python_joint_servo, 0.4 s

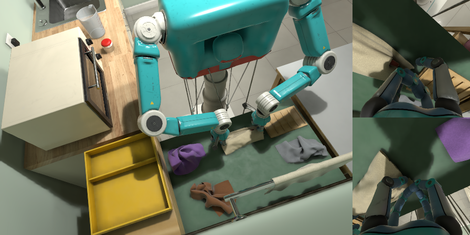R joints 56 27 -93 99 54 -69 -98, 310 -88 772, 0 1 -100, -99 -17 0, 28, tips 0 -18 123, 4 0 112, 0 23 123, -4 0 113. L joints 30 27 -67 104 37 -90 64, 298 116 773, 1 1 -100, -99 16 -1, 23, tips 0 21 122, -17 0 77, 0 -15 123, 12 0 98. Torso joints 539. Base. Camera 670 -264 1773, -48 0 -88, 25 96 -14
right.servo_j([0.971, 0.468, -1.628, 1.731, 0.948, -1.213, -1.714])
right.gripper.move(0.028)
right.move_thumb(0.000, -0.018, 0.123)
right.move_index(0.004, 0.000, 0.112)
right.move_middle(0.000, 0.023, 0.123)
right.move_ring(-0.004, 0.000, 0.113)
left.servo_j([0.525, 0.466, -1.163, 1.818, 0.637, -1.567, 1.119])
left.gripper.move(0.023)
left.move_thumb(0.000, 0.021, 0.122)
left.move_index(-0.017, 0.000, 0.077)
left.move_middle(0.000, -0.015, 0.123)
left.move_ring(0.012, 0.000, 0.098)
torso.move(0.539)
base.move(0.000, 0.000, 0.000)

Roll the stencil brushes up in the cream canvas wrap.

right.servo_j([0.959, 0.458, -1.635, 1.706, 0.939, -1.198, -1.723])
right.move_index(-0.006, 0.000, 0.103)
right.move_ring(0.005, 0.000, 0.105)
left.servo_j([0.519, 0.458, -1.170, 1.789, 0.627, -1.544, 1.110])
left.move_index(-0.017, 0.000, 0.079)
left.move_ring(0.019, 0.000, 0.088)
